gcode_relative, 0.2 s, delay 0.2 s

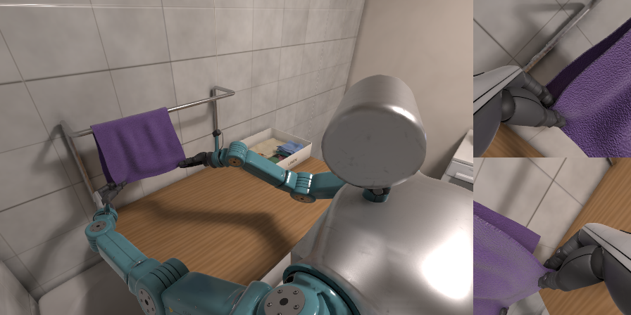R 682 2 295, 58 81 -12, 63 -54 -56, 0, tips 14 37 126, 21 50 125, 4 49 126. L 782 201 257, 41 -91 0, -91 -41 4, 0, tips 15 -41 126, 22 -55 126, 4 -51 127. Base. Camera 21 397 762, 60 -62 -51, -72 -69 -1

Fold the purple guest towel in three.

T1 G91 G1 X-0.1 Y-3.2 Z1.8 A0.9 B0.8 C1.2 S0.0
T2 G91 G1 X-15.6 Y-1.7 Z8.6 A-1.8 B5.6 C0.6 S0.4
